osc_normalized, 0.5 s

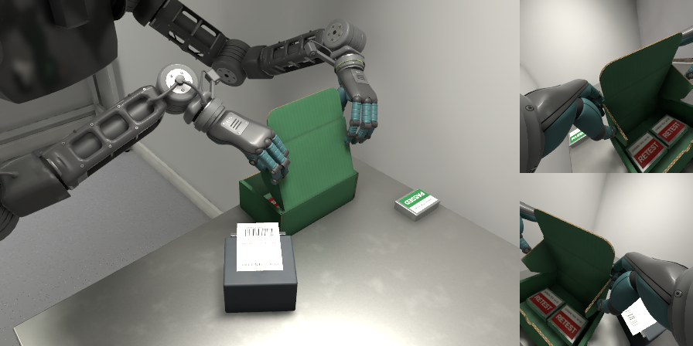R 589 -27 155, 29 28 -91, 96 -13 26, 31, tips 15 24 124, 21 71 126, 4 69 125, -12 70 122. L 669 154 152, 1 -40 -91, -76 59 -27, 30, tips 16 -24 125, 21 -70 126, 4 -69 125, -12 -70 122. Camera 882 -613 630, -38 70 -60, 88 48 0

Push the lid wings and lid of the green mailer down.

[-0.146, 0.038, -0.214, -0.123, 0.104, 0.272, 0.60, -0.007, 0.047, -0.006, 0.000, -0.028, -0.009, 0.000, -0.016, -0.006, 0.000, -0.037, 0.000, -0.130, 0.075, -0.221, 0.159, -0.017, -0.265, 0.38, -0.005, -0.003, -0.006, 0.001, 0.007, 0.000, 0.000, 0.000, 0.000, 0.000, 0.000, 0.000]
